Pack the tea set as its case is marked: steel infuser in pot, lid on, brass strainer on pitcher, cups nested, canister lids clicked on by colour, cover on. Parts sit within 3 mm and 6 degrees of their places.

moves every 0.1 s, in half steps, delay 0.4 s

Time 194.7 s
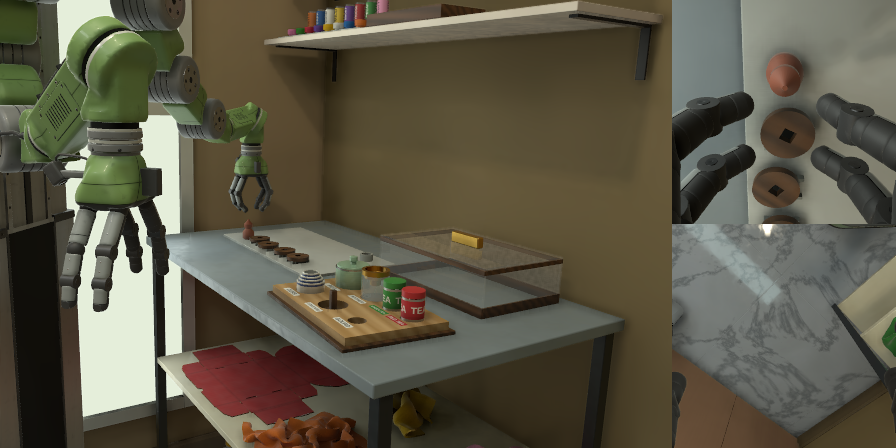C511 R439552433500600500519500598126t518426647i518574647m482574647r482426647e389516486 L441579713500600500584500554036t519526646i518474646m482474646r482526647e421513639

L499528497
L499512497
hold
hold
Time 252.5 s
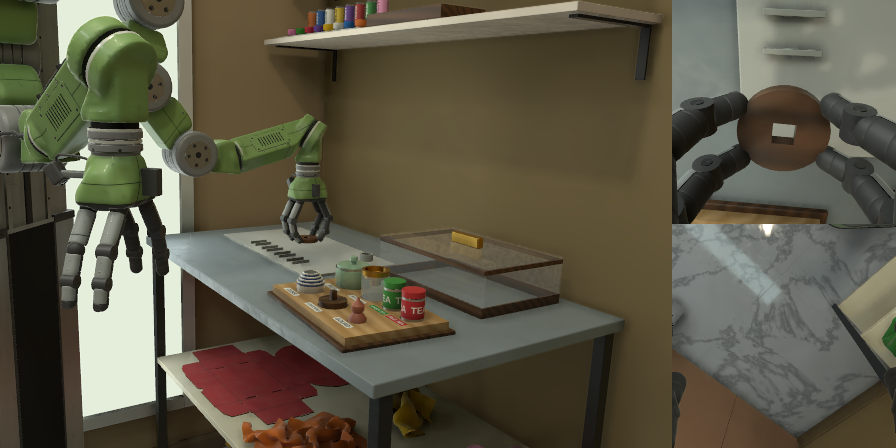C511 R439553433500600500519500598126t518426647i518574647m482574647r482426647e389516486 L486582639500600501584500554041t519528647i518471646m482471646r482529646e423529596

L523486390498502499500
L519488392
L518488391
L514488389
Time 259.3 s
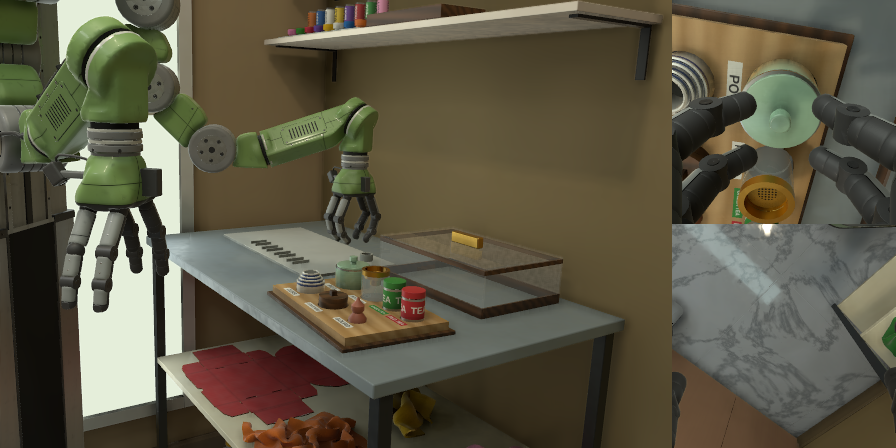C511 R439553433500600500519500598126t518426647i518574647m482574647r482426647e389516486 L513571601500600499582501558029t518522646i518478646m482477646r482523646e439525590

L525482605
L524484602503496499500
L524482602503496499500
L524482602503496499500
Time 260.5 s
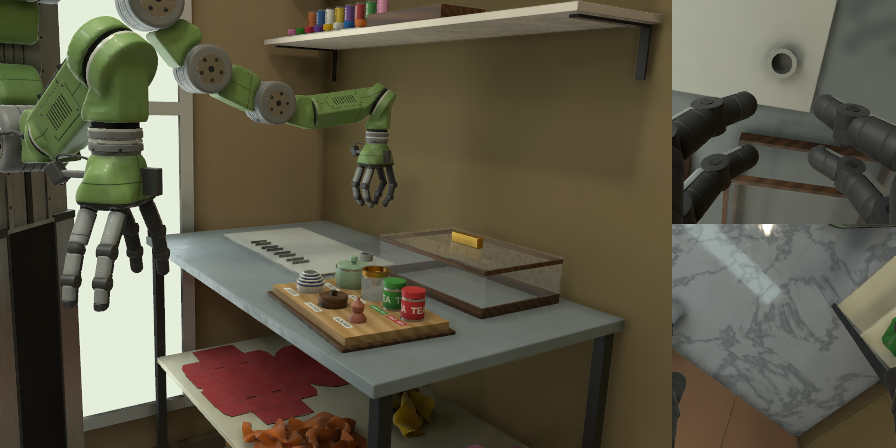C511 R439552434500600500519500598126t518426647i518574647m482574647r482426647e389516486 L527562664499600499577501564032t518524647i518476647m482476647r482524647e462502621

hold
hold
hold
L498498496
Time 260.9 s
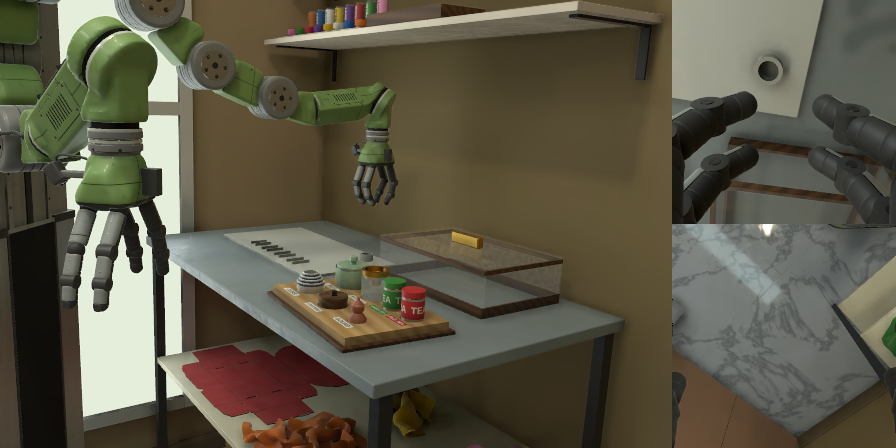C511 R439553433500600500519500598126t518426647i518574647m482574647r482426647e389516486 L528562666500600500576500564032t518524647i518476647m482476647r482524647e464499623

L496496495
hold
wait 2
B503498498
L498498499 B511494494
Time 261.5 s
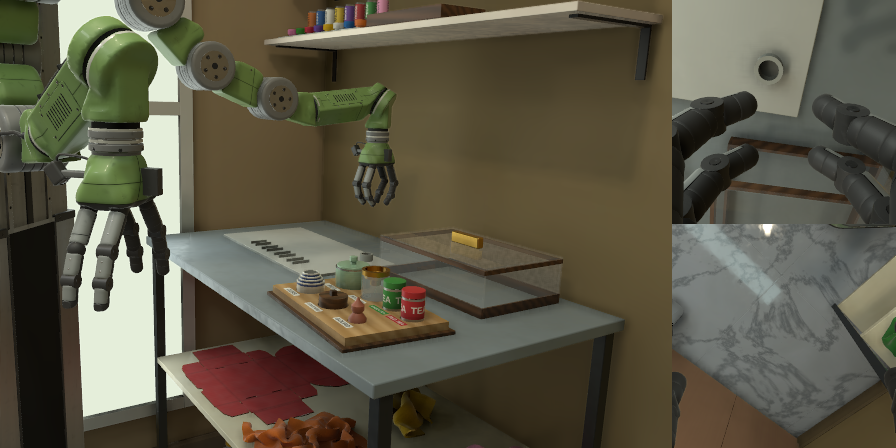C511 R439552434500600500519500598126t518426647i518574647m482574647r482426647e389516486 L528562666500600500576500564032t518524647i518476647m482476647r482524647e463499623

B522488489
L504498493502500501500 B533482484
B541477479
B546474476
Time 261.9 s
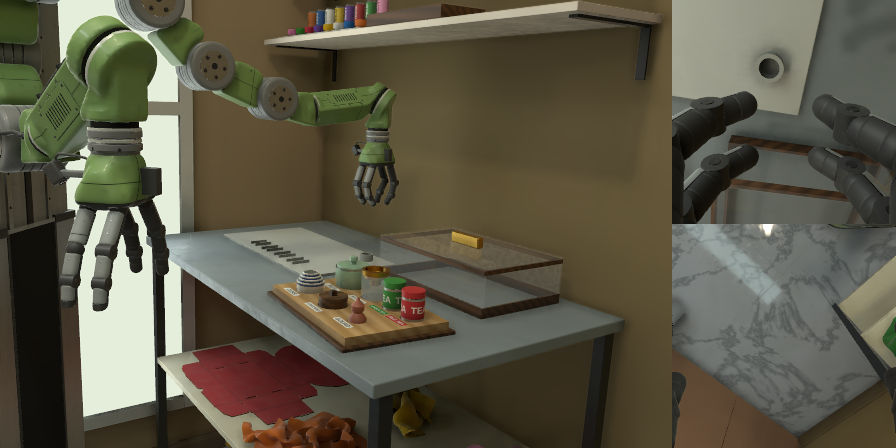C511 R439552432500600500519500598126t518426647i518574647m482574647r482426647e390516484 L530562664501600499577500564032t518524647i518476647m482476647r482524647e466499621

B548473475
B547473475
B543476477
B535480482
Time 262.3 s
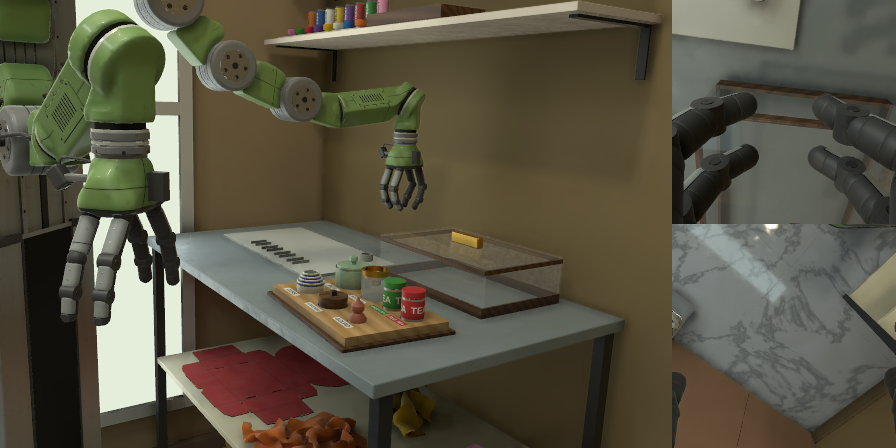C511 R448553416500600500525500597126t518426647i518574647m482574647r482426647e402516471 L552562642500600500581500559032t518524647i518476647m482476647r482524647e485499603

B525486487
B514492492
L492498505
hold
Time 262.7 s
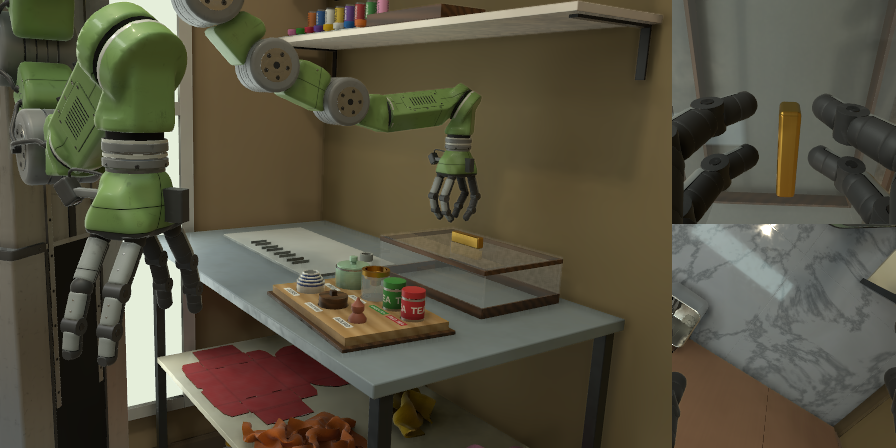C511 R455553398500600500531500595126t518426647i518574647m482574647r482426647e411516459 L573562618500600500584500554032t518524647i518476647m482476647r482524647e501499586

hold
hold
hold
hold
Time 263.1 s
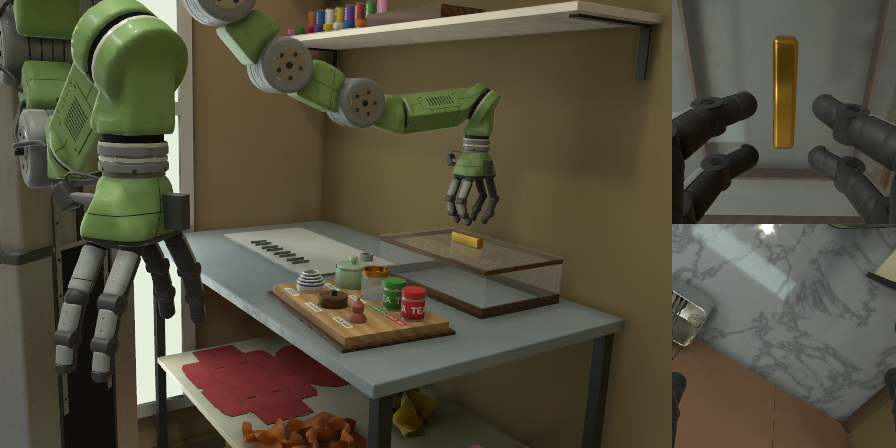C511 R457553393500600500533500594126t518426647i518574647m482574647r482426647e415516453 L579562610500600500585500553032t518524647i518476647m482476647r482524647e508500577

hold
hold
hold
hold
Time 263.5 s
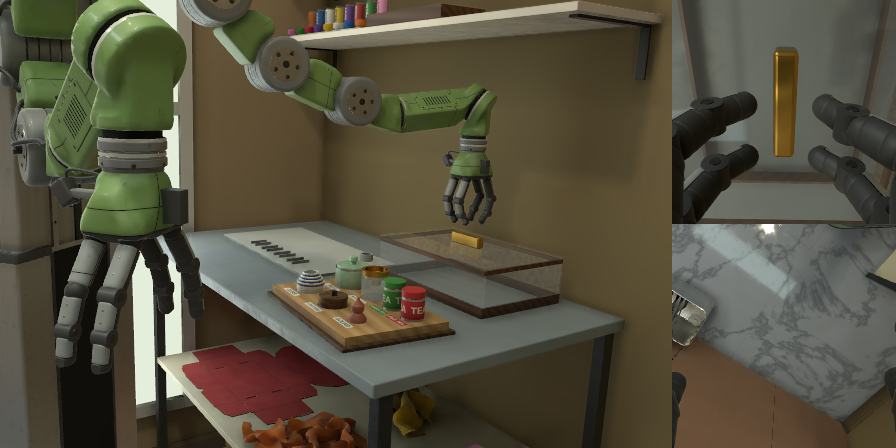C511 R456552394500600500533500594126t518426647i518574647m482574647r482426647e415516453 L578562611500600500585500553032t518524647i518476647m482476647r482524647e508499578

L495510504
L495524504
L494536501
L497542498500498500500
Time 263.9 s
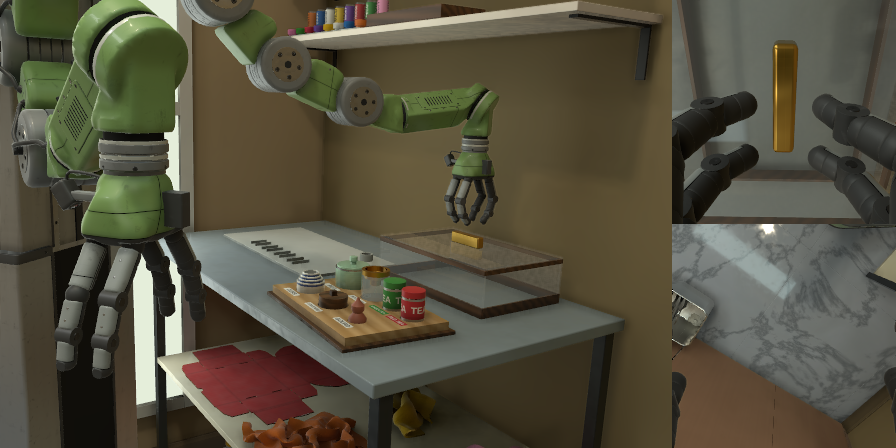C511 R456553394500600500533500594126t518426647i518574647m482574647r482426647e415516453 L579562610500600500585500553032t518524647i518476647m482476647r482524647e509499578

L496536500
L497522501
L496512500
hold
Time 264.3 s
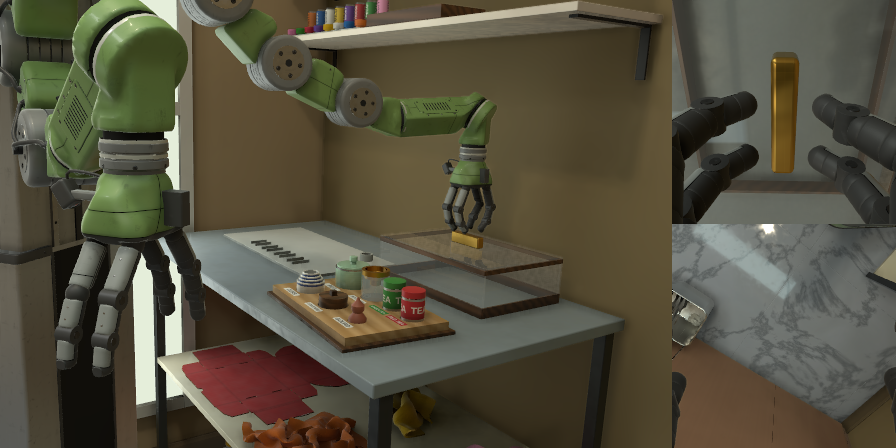C511 R457553394500600500533500594126t518426647i518574647m482574647r482426647e415516453 L578570611499600500585501553032t518524647i518476647m482476647r482524647e509500578

hold
Lt500497500i500503500m500503500r500497500
Lt500495500i500506500m500505500r500495500
Lt500495500m500505500r500495500
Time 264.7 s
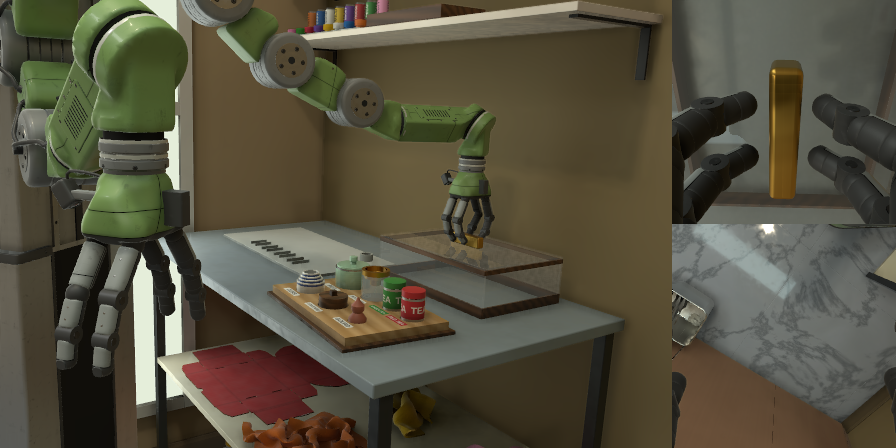C511 R456552394500600500533500594126t518426647i518574647m482574647r482426647e415516453 L578573612500600500585500553032t518524647i518476647m482476647r482524647e509500578

Lt500495500i500506500m500505500r500495500
Lt500495500i500506500m500505500r500495500
Lt500495500i500506500m500505500r500495500
Lt501500500i500506500m500505500r500495500
Lt500499499i500503499m500502499r500498499
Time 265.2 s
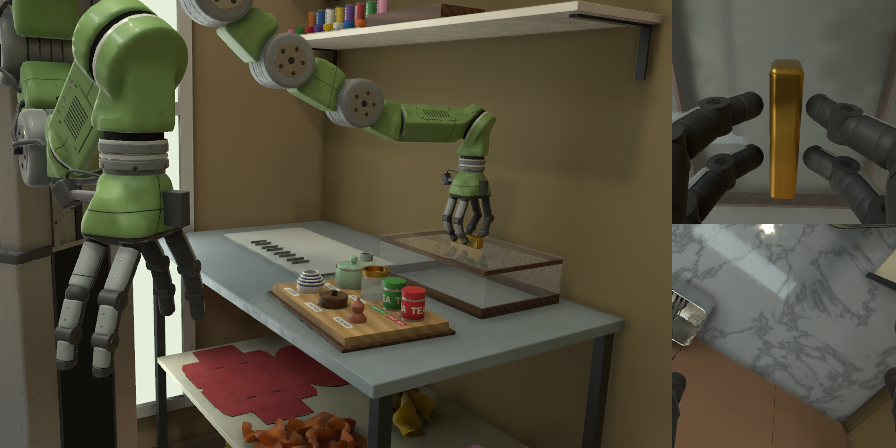C511 R456553394500600500533500594126t518426647i518574647m482574647r482426647e415516453 L578573611500600500585500553023t518519647i518481647m482480647r482520647e509500578

Lt500486494i500520491m500518492r500481492
L498498499t500474487i500535479m500533481r500465480
Lt500467480i500544468m500542470r500456469
Lt500469481m500542471r500457470
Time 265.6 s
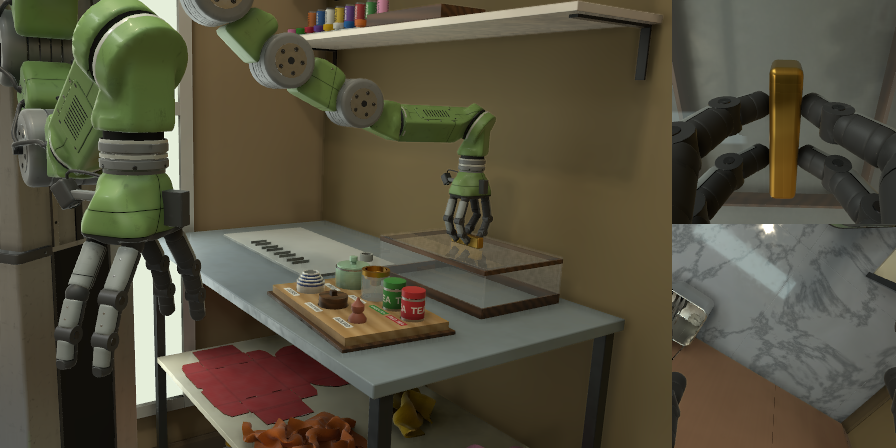C511 R456552394500600500533500594126t518426647i518574647m482574647r482426647e415516453 L578573611500600500585500553016t519517647i518485648m482485647r482516647e509500578

Lr500458471
Lt500470482
hold
hold
hold
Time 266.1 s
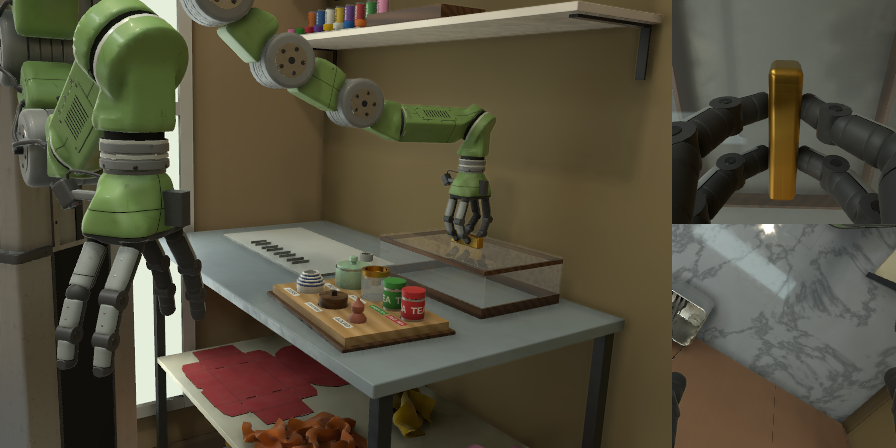C511 R457552394500600500533500594126t518426647i518574647m482574647r482426647e415516453 L578574612500600500585500553011t518513646i518486646m482486646r482513646e509500578

L497494498
L497492498
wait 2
R497500498 L498480499
L498468499
L496450500
L494438499
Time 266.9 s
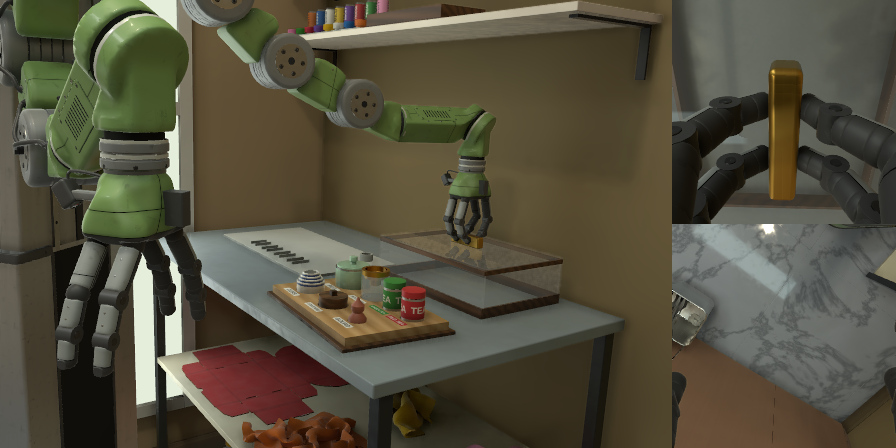C511 R457552394500600500533500594126t518426647i518574647m482574647r482426647e415516453 L578574611499600500585501553011t518513646i518486646m482486646r482513646e509500578

L498440499
L498458499
L497478498
hold
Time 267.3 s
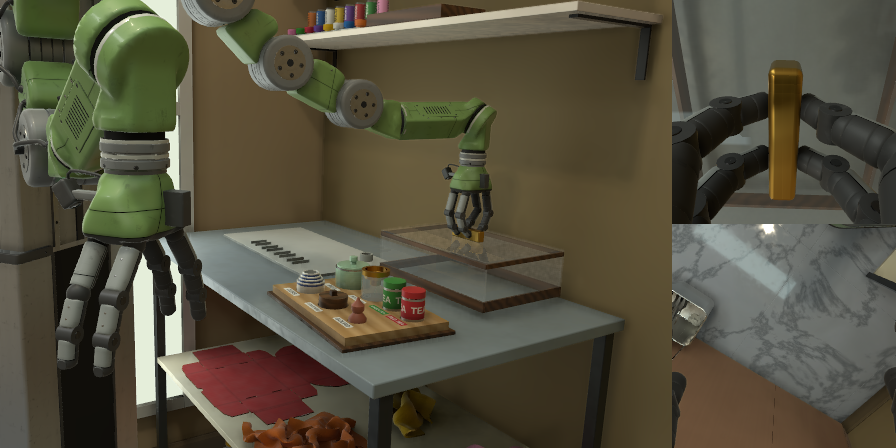C511 R457552394500600500533500594126t518426647i518574647m482574647r482426647e415516453 L578567612500600500585500553011t518513646i518486646m482486646r482513646e508500578

hold
hold
hold
hold
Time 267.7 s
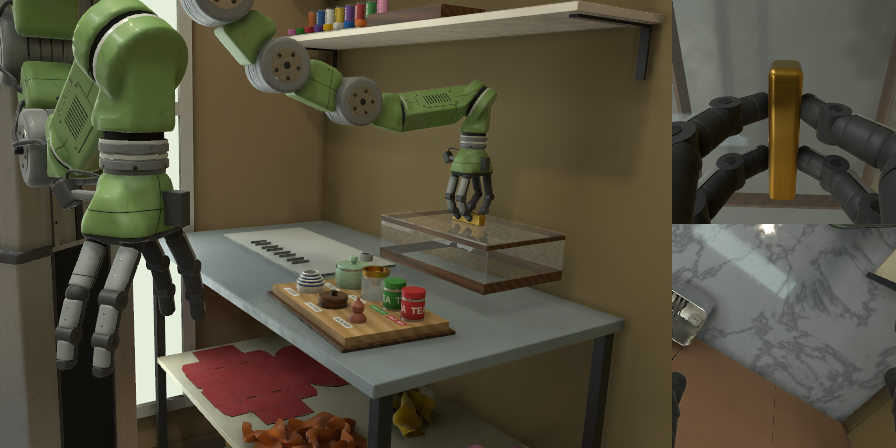C511 R457552394500600500533500594126t518426647i518574647m482574647r482426647e415516453 L578560612500600500585500553011t518513646i518486646m482486646r482513646e508499578

hold
L494494499
hold
hold
hold
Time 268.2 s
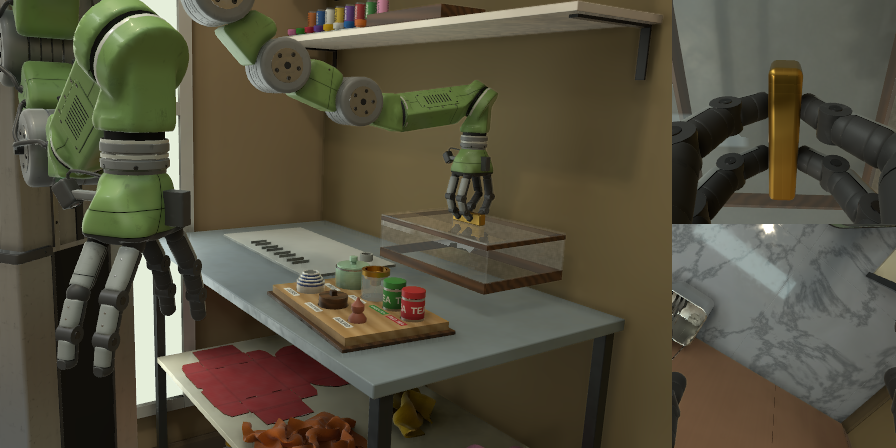C511 R457552394500600500533500594126t518426647i518574647m482574647r482426647e415516453 L578560612500600500585500553011t518513646i518486646m482486646r482513646e508499578

B496501504
B484504515
B468508529
B457510538
B454511541
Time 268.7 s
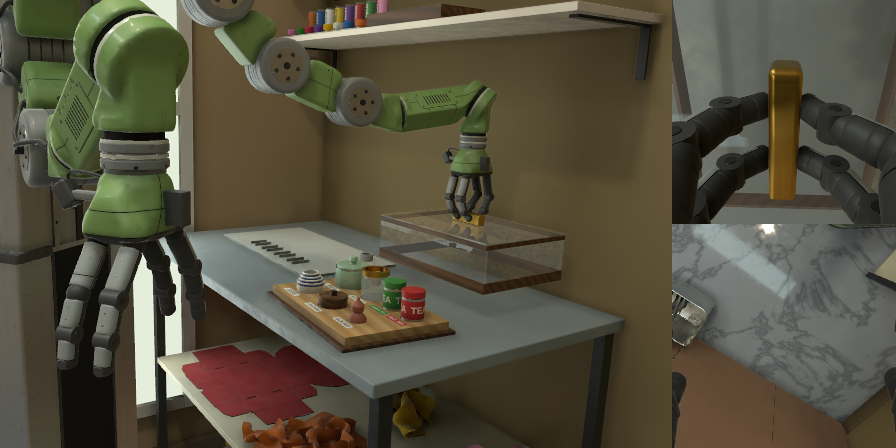C511 R457552394500600500533500594126t518426647i518574647m482574647r482426647e415516453 L578561612500600500585500553011t518513646i518486646m482486646r482513646e508499578

B459510536
B473507524
hold
hold
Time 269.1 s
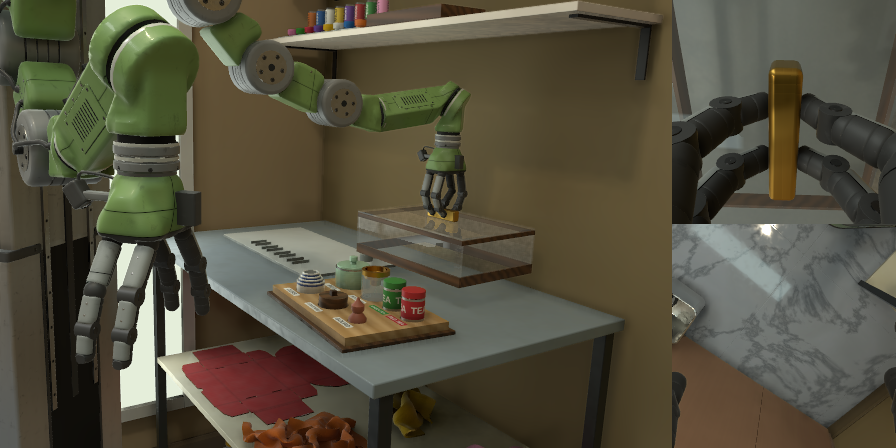C511 R456553403499600501526500597126t518426647i518574647m482574647r482426647e408516460 L561561629499600500581501559011t518513646i518486646m482486646r482513646e492500591

hold
hold
hold
L480490514
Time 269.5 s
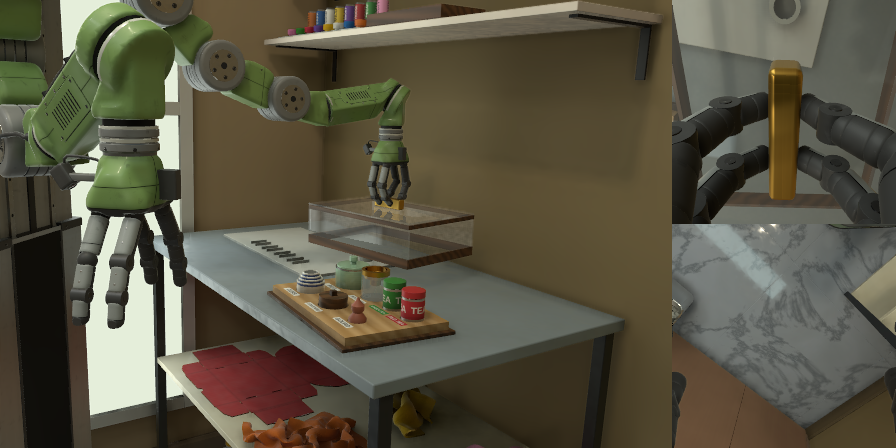C511 R449551416501600499518501598126t518426647i518574647m482574647r482426647e402516466 L535560650501600499575500566011t519513646i518486646m482486646r482513646e475499604

hold
hold
hold
hold
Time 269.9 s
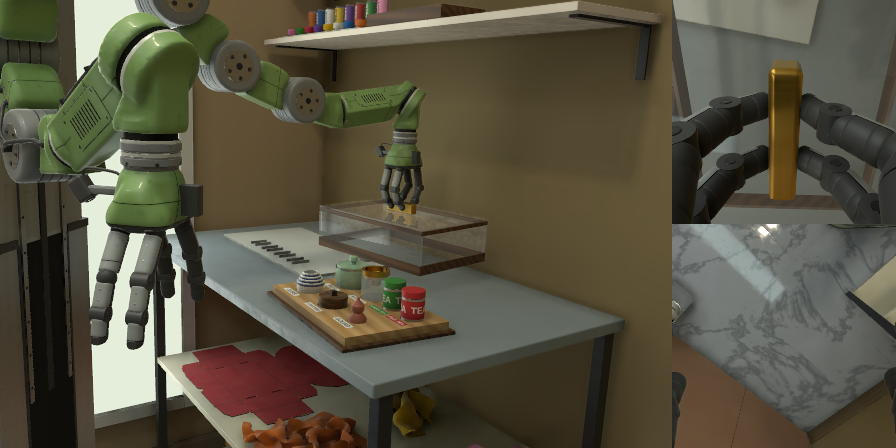C511 R454553412499600500519500598126t518426647i518574647m482574647r482426647e402516466 L542561645499600500576501565011t518513646i518486646m482486646r482513646e476499603

R501502494 L500480496
L493460496
L484440481
L476430455500504500500
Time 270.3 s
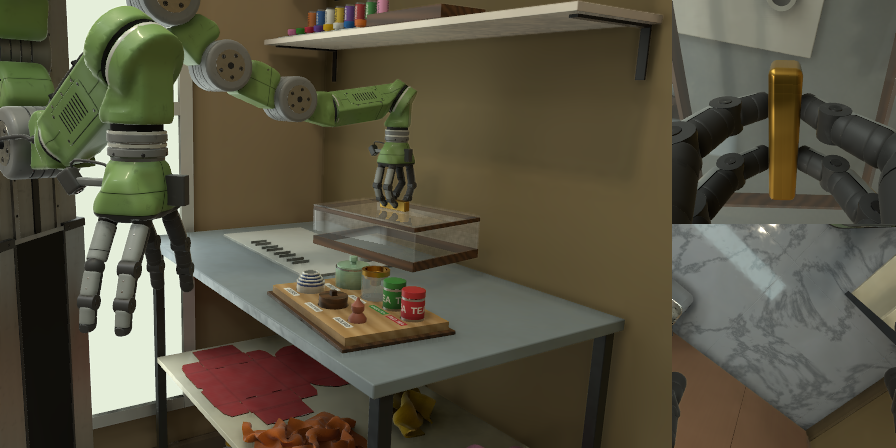C511 R452552414500600500519500598126t518426647i518574647m482574647r482426647e402516466 L540561647500600500576500565011t518513646i518486646m482486646r482513646e476499604

R494500499 L471442426500506500500
L468462403500508500500
L467480393499508502500
L467488393499508502500
